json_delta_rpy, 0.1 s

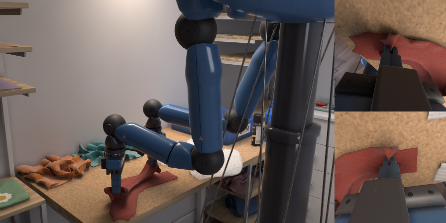R 408 75 60, 0 -1 -100, -16 -99 1, 3. L 327 313 60, 0 0 -100, 71 -70 0, 4. Base. Camera -548 936 615, 69 -68 -26, -70 -72 1

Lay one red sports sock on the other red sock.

{"right": {"position": {"x": -8.2, "y": 0.0, "z": -9.1}, "grip": 0.00}, "left": {"position": {"x": -8.1, "y": -0.3, "z": -9.0}, "grip": 0.06}}
